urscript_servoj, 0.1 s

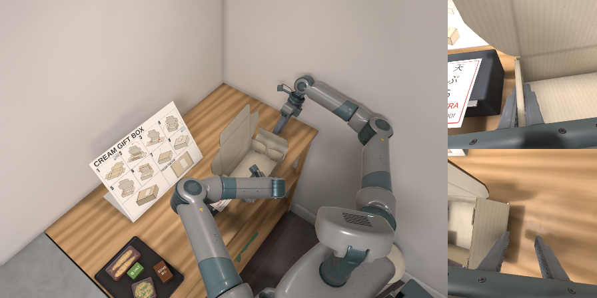R joints 82 60 -72 77 106 -90 1, 655 -437 71, 5 41 -91, 29 -88 -38, 52. L joints 94 -9 -109 105 52 -106 133, 587 -103 20, 74 24 -63, 31 -95 0, 9. Torso joints 585. Base. Camera 9 372 1182, 50 -39 -77, -61 -79 0
servoj([1.4321, 1.0536, -1.2559, 1.3429, 1.8452, -1.5686, 0.0204]) # right
rq_move(152) # right
servoj([1.6476, -0.1615, -1.9032, 1.8310, 0.9019, -1.8424, 2.3236]) # left
rq_move(236) # left
set_torso([0.585])
set_base([0.000, 0.000, 0.0000])

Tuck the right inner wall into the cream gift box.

servoj([1.3407, 1.1402, -1.2091, 1.4698, 2.0210, -1.3446, 0.0683]) # right
servoj([1.6486, -0.1676, -1.9119, 1.8288, 0.8931, -1.8459, 2.3250]) # left
rq_move(239) # left
set_torso([0.584])
